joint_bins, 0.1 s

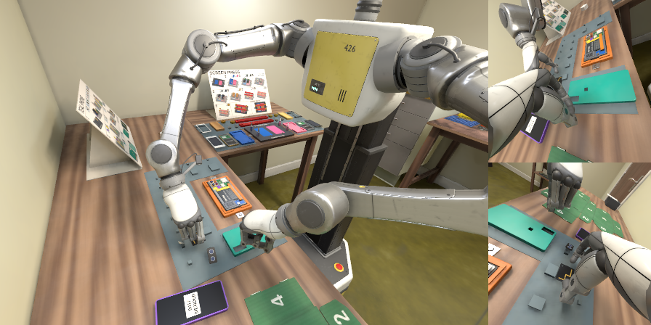R joints 87 17 -132 64 14 30 82, 619 86 21, -14 1 -99, 5 100 1, 23, tips 15 23 122, 17 78 124, 7 47 80, -11 43 71. L joints 50 72 -86 125 47 -27 20, 506 220 53, 1 0 -100, -49 87 0, 0, tips 19 -45 122, 20 -58 123, 7 -48 73, -11 -45 65. Torso joints 734. Base. Camera 744 495 528, -45 -71 -54, -86 50 7

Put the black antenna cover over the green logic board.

126 127 128 127 128 127 127 58 128 128 128 128 128 128 128 128 128 128 128 128 128 128 128 128 128 128 128 0 128 128 128 128 128 128 128 128 128 128 128 128 128 128 128 128
